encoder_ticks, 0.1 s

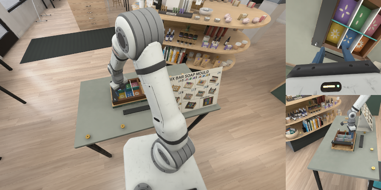R joints -25 29 113 0 37 -8, 501 204 945, 1 0 -100, 54 -84 0, 53. Torso joints 540. Base. Camera -3 137 1563, 59 -11 -80, -18 -98 0
1766,2383,3338,2048,2464,1958,53,540,0,0,2048

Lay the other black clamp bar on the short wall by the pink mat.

1806,2335,3426,2048,2432,1690,53,540,0,0,2048
